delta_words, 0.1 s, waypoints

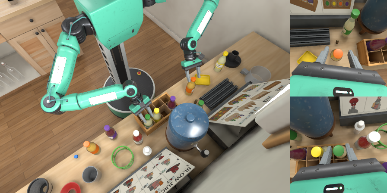R -29 870 340, 39 81 -43, -74 0 -67, 42. L 255 861 592, 23 80 -56, -93 0 -38, 59. Camera 1055, -5 88 48, 100 5 0

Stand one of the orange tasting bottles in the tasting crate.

R up 7 tipaway 0 L right 1 down 16 tipaway 0 close 19
